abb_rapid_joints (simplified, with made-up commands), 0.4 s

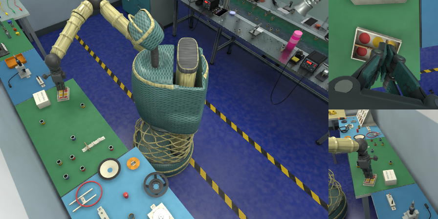R joints 126 27 58 110 109 63 55, 703 -17 862, 15 4 -99, 27 -96 0, 2. Torso joints 443. Camera -46 938 1987, 3 -58 -81, -100 -5 1
MoveAbsJ [125.6,27.4,57.8,109.6,108.8,63.2,55.3], v10, fine, tool0;
g_MoveTo 2.3;
Set_torso [442.8];

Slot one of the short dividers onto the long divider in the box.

MoveAbsJ [125.5,27.4,57.6,109.8,108.3,62.7,55.9], v10, fine, tool0;
g_MoveTo 0.0;
